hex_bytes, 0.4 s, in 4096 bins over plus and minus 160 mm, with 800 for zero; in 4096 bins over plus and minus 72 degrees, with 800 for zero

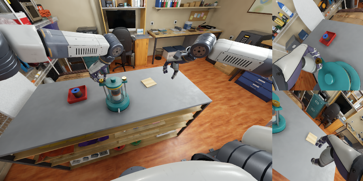R 204 325 466, 0 100 0, -42 0 91, 51, tips 15 14 125, 24 79 125, 6 80 125, -10 40 66, -21 40 59. L -204 335 422, 0 100 0, 100 0 0, 17, tips 16 -31 124, 24 -63 125, 7 -64 125, -10 -43 56, -22 -42 50. Base. Camera 568, 0 71 70, 100 0 0

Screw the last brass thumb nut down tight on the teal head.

80080080080080080079E8008008008008008008008008008008008008008008007FF800822800800800FB480779F7CC7F98327F37F48257E7800800800800800800800800800
